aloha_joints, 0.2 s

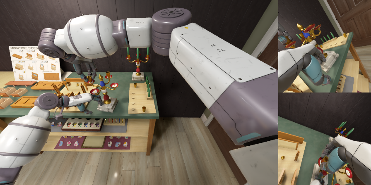R joints 131 13 -103 81 70 -98 112, 848 22 228, 0 0 -100, 68 -74 0, 18, tips 21 38 153, 34 76 155, 8 78 154. L joints 65 28 -31 94 79 -65 -42, 770 41 42, 13 -34 -93, -30 88 -36, 61, tips 22 -17 153, 30 -99 155, 6 -99 154. Torso joints 419. Base. Head -24 40. Camera 217 -35 562, 70 -32 -64, -41 -91 0
[1.138, 0.495, -0.541, 1.638, 1.384, -1.136, -0.728, 0.51, 0.022, -0.017, 0.153, 0.030, -0.099, 0.155, 0.006, -0.099, 0.154, 2.292, 0.235, -1.789, 1.406, 1.220, -1.703, 1.957, 0.16, 0.021, 0.038, 0.153, 0.034, 0.076, 0.155, 0.008, 0.078, 0.154, 0.419, 0.000, 0.000, 0.000, -0.422, 0.690]

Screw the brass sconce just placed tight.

[1.147, 0.490, -0.563, 1.615, 1.366, -1.155, -0.717, 0.39, 0.022, -0.017, 0.153, 0.030, -0.099, 0.155, 0.006, -0.090, 0.155, 2.283, 0.356, -1.762, 1.541, 1.136, -1.459, 1.603, 0.18, 0.021, 0.037, 0.153, 0.034, 0.079, 0.155, 0.008, 0.079, 0.154, 0.418, 0.000, 0.000, 0.000, -0.422, 0.690]
